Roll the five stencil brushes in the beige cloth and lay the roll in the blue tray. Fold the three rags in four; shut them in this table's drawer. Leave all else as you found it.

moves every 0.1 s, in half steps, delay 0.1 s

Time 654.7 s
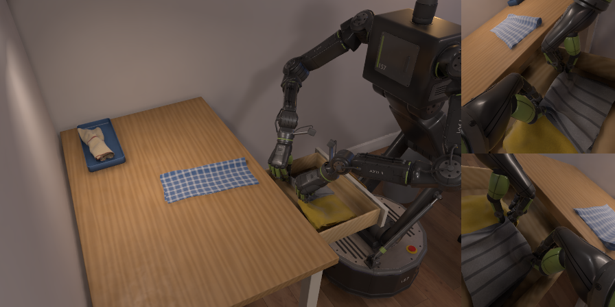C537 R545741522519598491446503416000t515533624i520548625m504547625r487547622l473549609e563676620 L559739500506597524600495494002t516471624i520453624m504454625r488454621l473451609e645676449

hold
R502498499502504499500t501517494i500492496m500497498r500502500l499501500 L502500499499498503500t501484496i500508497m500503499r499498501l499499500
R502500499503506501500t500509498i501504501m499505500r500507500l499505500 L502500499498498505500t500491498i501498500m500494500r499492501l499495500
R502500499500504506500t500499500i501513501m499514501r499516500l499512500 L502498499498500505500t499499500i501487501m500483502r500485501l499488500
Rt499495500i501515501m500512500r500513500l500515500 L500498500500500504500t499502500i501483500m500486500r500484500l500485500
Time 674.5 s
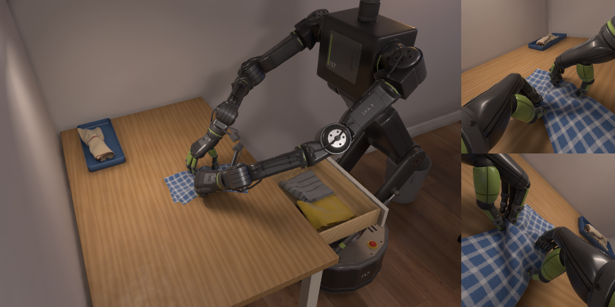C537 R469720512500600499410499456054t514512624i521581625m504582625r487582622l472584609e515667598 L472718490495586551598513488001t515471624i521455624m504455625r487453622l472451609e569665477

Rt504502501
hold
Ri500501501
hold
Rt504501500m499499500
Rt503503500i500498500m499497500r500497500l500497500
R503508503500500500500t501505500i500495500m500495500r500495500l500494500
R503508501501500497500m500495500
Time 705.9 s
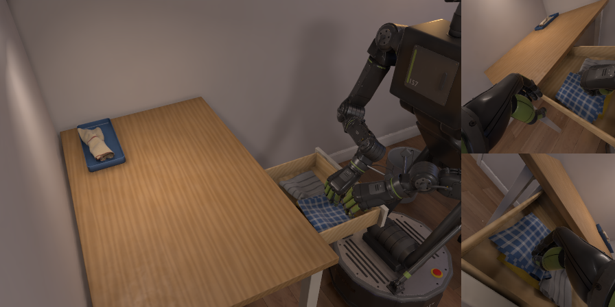C537 R585740488488599511416496446000t515542624i521551626m504550625r488551621l473553609e612702573 L585706448489597523598514488024t515473624i521434625m504433626r488433621l472431609e684659402

hold
R501500502
R501502502
hold
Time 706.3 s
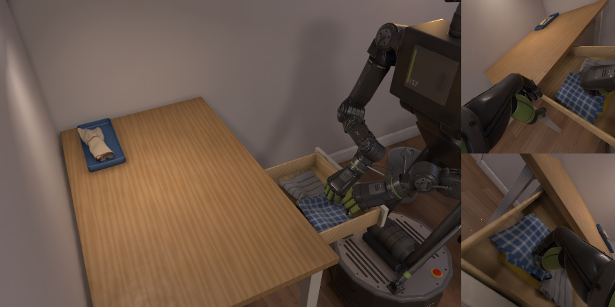C537 R585741488488599511416496446000t515542624i521551626m504550625r488551621l473553609e612702573 L585706448489597523598514488024t515473624i521434625m504433626r488433621l472431609e684659402

R501500502
R501500502
R501502502
R500502504
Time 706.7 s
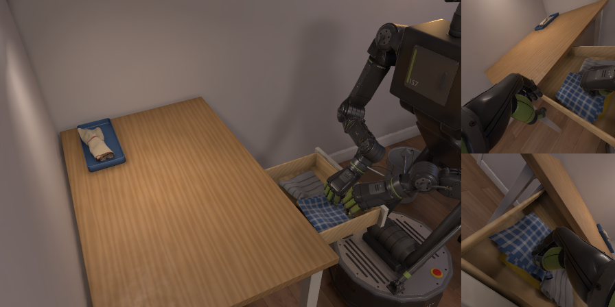C537 R585741488488599511416496446000t515542624i521551626m504550625r488551621l473553609e612702573 L585706448489597523598514488024t515473624i521434625m504433626r488433621l472431609e684659402

R498502507
R498500511i499493498m500498499r500496500l500496500
R496500512
R496500512
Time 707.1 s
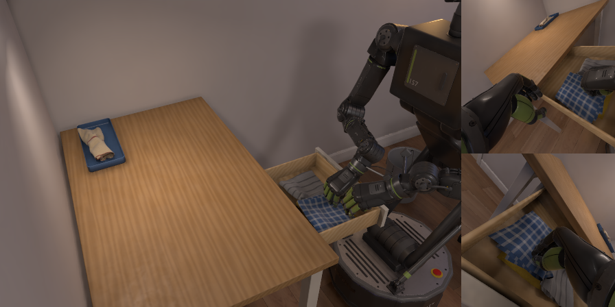C537 R585742489488599511416496446000t515542624i521551626m504550625r487550622l472551609e612702575 L585706448489597523598514488024t515473624i521434625m504433626r488433621l472431609e684659402

R495500510
R495500510
R495502510i500494498
R498502511
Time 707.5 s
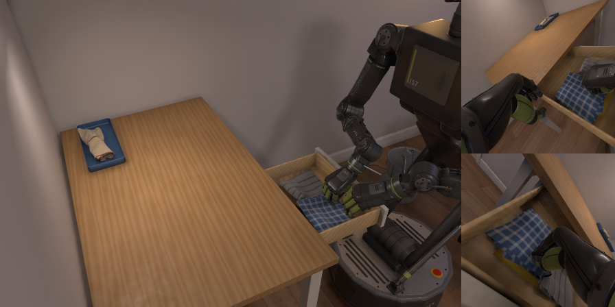C537 R584743491488599511416496446000t514541624i521550626m504549625r488547621l473549609e612702576 L585706448489597523598514488024t515473624i521434625m504433626r488433621l472431609e684659402

R498502511
R496500512
R496500512
R497502510
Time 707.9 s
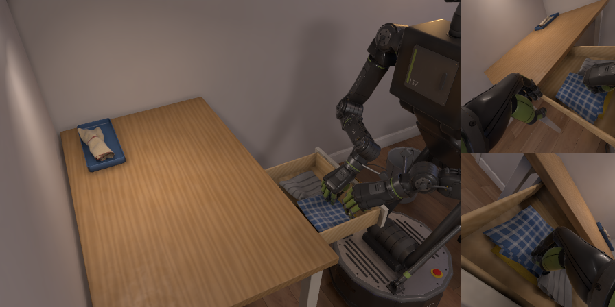C537 R583743493488599511416496446000t515541624i521550625m504549625r488547621l473549609e611701578 L585706448489597523598514488024t515473624i521434625m504433626r488433621l472431609e684659402

R500502504
hold
hold
hold
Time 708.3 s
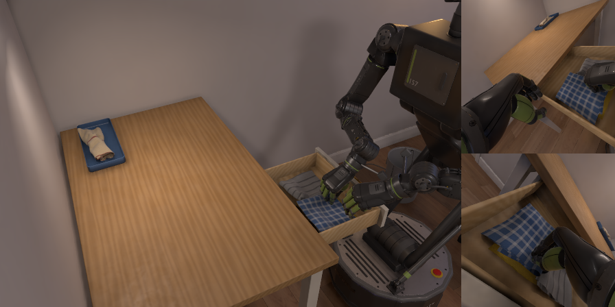C537 R582744493488599511416496446000t514541624i521550625m504549625r488547621l473549609e611701579 L585706448489597523598514488024t515473624i521434625m504433626r488433621l472431609e684659402

hold
R501500502503500501500
R501502502506502504500
R502502499508502505500
R502500499508500505500
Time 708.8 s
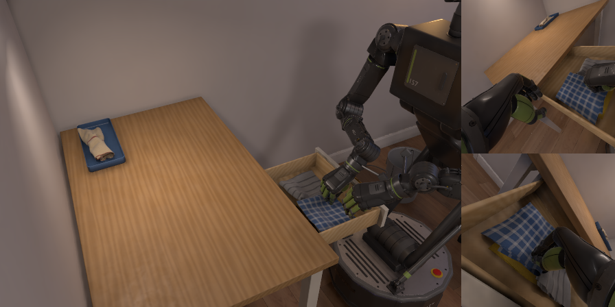C537 R582744493486598515416496446000t514541624i521550625m504549625r488547621l473549609e612702577 L585706448489597523598514488024t515473624i521434625m504433626r488433621l472431609e684659402

R501500502508500505500
R501500502506500504500
R500500504503500503500
R498500507
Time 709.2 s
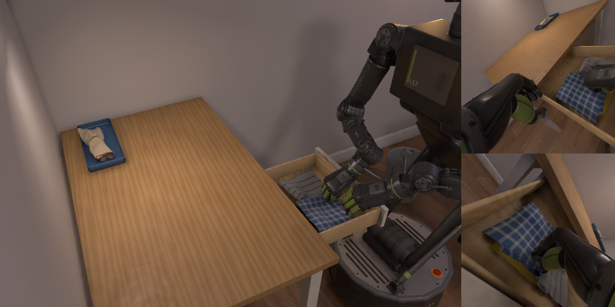C537 R582745493483597519416496446000t514541624i521549625m504549625r488547621l473549609e612702575 L585706448489597523598514488024t515473624i521434625m504433626r488433621l472431609e684659402

R497500510
R497500510
R497500510
R499500509
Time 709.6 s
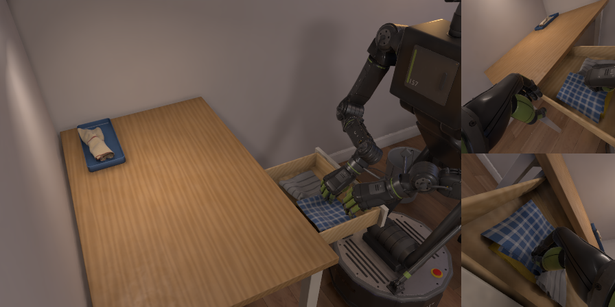C537 R582745495483597519416496446000t514541624i521549625m504549625r488547621l473549609e612702577 L585706448489597523598514488024t515473624i521434625m504433626r488433621l472431609e684659402

R497500510
R497500510
R497500508
R498498507
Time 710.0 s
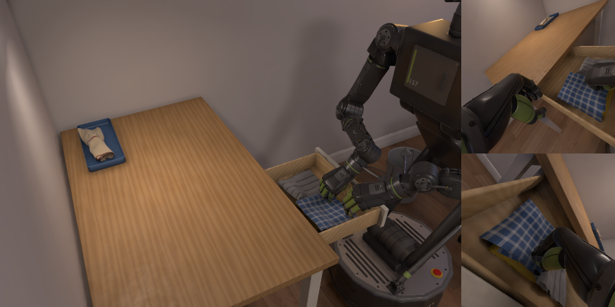C537 R581745496483597520416496446000t514541624i521549625m504549625r488547621l473549609e611701578 L585706448489597523598514488024t515473624i521434625m504433626r488433621l472431609e684659402

R498500507
R500500504
hold
hold
R501484502497500499500t501504498i499496499m500501500r500502501l499502500
